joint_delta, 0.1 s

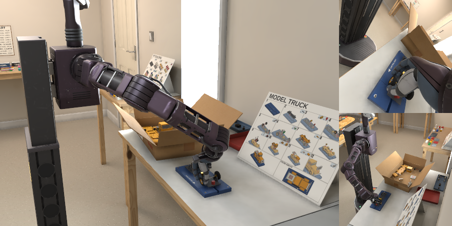R joints 79 79 -116 69 143 -67 -126, 358 -445 40, 9 0 -100, -1 100 0, 29, tips 12 18 104, 20 59 105, 5 60 105, -8 34 56, -18 33 50. Torso joints 679. Base. Camera -168 -1348 575, 40 87 -28, 91 -42 -1

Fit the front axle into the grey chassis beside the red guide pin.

R500500500499501500499494t500504500i500496500m500501500r500500500l500500499 B500500500
